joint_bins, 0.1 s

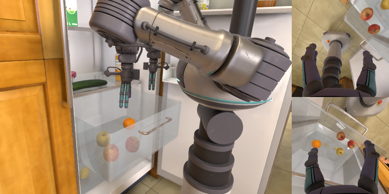R joints 159 4 -31 138 19 -23 -137, 205 -288 808, 0 0 -100, 0 100 0, 83, tips 0 -50 96, 8 49 97, -8 49 97. L joints 111 4 75 99 109 74 0, 273 -41 816, 0 0 -100, 0 -100 0, 83, tips 0 50 96, 8 -49 97, -8 -49 97. Torso joints 178. Camera 173 512 1003, 7 -95 -30, -100 -9 4

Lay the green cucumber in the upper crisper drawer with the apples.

129 127 128 128 127 126 129 255 128 128 128 128 128 128 128 128 128 129 128 129 128 129 129 128 255 128 128 128 128 128 128 128 128 128 121
